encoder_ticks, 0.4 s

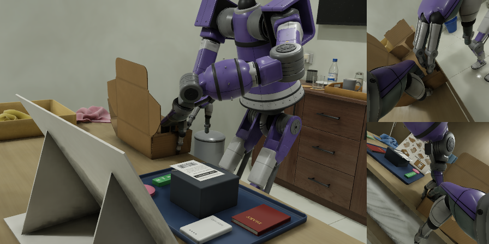R joints 41 1 -67 109 -24 -84 53, 391 143 70, 25 7 -97, 94 23 26, 96, tips 15 -12 123, 21 110 122, 4 106 126, -13 106 121. L joints 85 46 -83 83 97 -57 -59, 489 169 25, 0 15 -99, -4 99 15, 3, tips 15 -40 123, 17 -58 123, 4 -59 122, -12 -59 120. Torso joints 459. Base. Camera 1156 1148 417, -56 -79 -25, -82 57 4
2519,2055,1286,3292,1777,1090,2648,96,15,-12,123,21,110,122,4,106,126,-13,106,121,3014,2567,1100,2994,3151,1396,1374,3,15,-40,123,17,-58,123,4,-59,122,-12,-59,120,459,0,0,2048

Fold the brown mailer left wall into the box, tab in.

2522,2052,1295,3284,1807,1074,2630,90,15,-12,123,22,91,127,4,106,126,-13,106,121,3003,2587,1131,2999,3203,1392,1332,0,19,-63,113,21,-45,119,4,-55,120,-12,-56,119,459,0,0,2048
